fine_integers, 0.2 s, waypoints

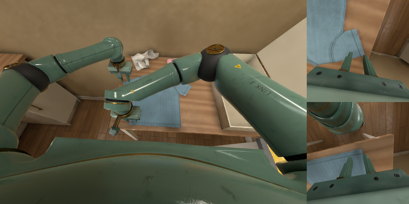R 278 120 40, 0 -1 -100, 1 100 -1, 32. L 521 195 41, 0 0 -100, 0 100 0, 32. Base. Head 3 64. Camera 137 4 531, 44 3 -90, 6 -100 0
27785,12045,4049,-163,-31411,128,3200,52090,19527,4058,70,-31415,-40,3172,0,0,0,570,11093

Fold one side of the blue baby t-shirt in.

27407,12332,1706,0,-31409,2,3200,51715,19656,1781,-1,-31412,-1,3172,0,3,-1,570,11093
